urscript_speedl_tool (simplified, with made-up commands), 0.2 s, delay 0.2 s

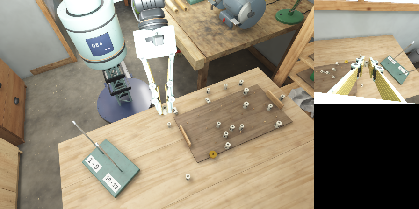R -37 527 366, 5 75 -66, -100 2 -6, 17. Camera 805, -10 81 58, 99 12 0

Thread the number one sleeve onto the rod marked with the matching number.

speedl(in_tool([0.098, 0.219, -0.025, -0.35, 0.00, 0.38]), a=5)
rq_move(255)
